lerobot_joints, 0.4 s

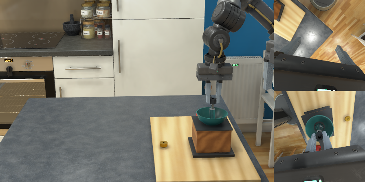R joints -29 137 39 129 -62 29 -82, 406 -341 1106, 1 0 -100, 91 -42 1, 21. L joints 159 -5 -138 94 -26 65 -162, 457 26 1259, 0 0 -100, 0 100 0, 110. Torso joints 736. Camera 1205 770 1623, -40 -85 -34, -90 43 -2
{"right_j1.pos": -29.3, "right_j2.pos": 136.8, "right_j3.pos": 38.6, "right_j4.pos": 128.9, "right_j5.pos": -61.9, "right_j6.pos": 28.8, "right_j7.pos": -81.5, "right_grip.pos": 19, "left_j1.pos": 158.6, "left_j2.pos": -5.1, "left_j3.pos": -137.7, "left_j4.pos": 93.8, "left_j5.pos": -25.6, "left_j6.pos": 64.6, "left_j7.pos": -161.9, "left_grip.pos": 100, "t1.pos": 736.2}

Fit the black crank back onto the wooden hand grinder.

{"right_j1.pos": -30.3, "right_j2.pos": 136.7, "right_j3.pos": 38.4, "right_j4.pos": 129.5, "right_j5.pos": -61.3, "right_j6.pos": 27.2, "right_j7.pos": -80.9, "right_grip.pos": 0, "left_j1.pos": 158.6, "left_j2.pos": -5.0, "left_j3.pos": -137.7, "left_j4.pos": 93.9, "left_j5.pos": -25.6, "left_j6.pos": 64.6, "left_j7.pos": -161.9, "left_grip.pos": 100, "t1.pos": 736.3}
